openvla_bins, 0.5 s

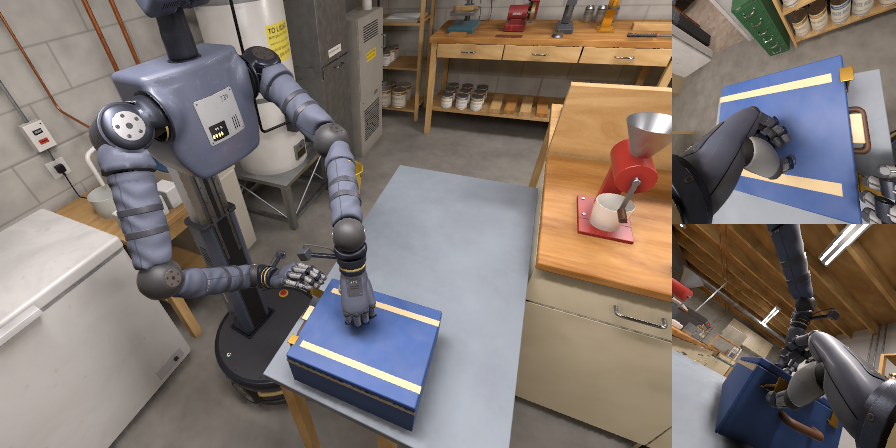R -50 173 956, 87 47 -16, 21 -65 -73, 65, tips 15 9 125, 21 89 126, 4 91 125, -13 89 122, -27 88 110. L 36 214 855, 5 51 86, -12 -85 51, 20, tips 15 -29 124, 21 -64 125, 4 -65 125, -13 -65 122, -28 -67 109. Base. Camera 854, -9 -76 -64

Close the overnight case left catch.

125 119 121 125 131 125 152 127 118 128 129 126 127 128 122 128 128 122 128 128 123 128 128 128 128 128 128 128 96 128 128 128 128 128 128 129 127 128 128 128 128 128 128 128 128 128 128
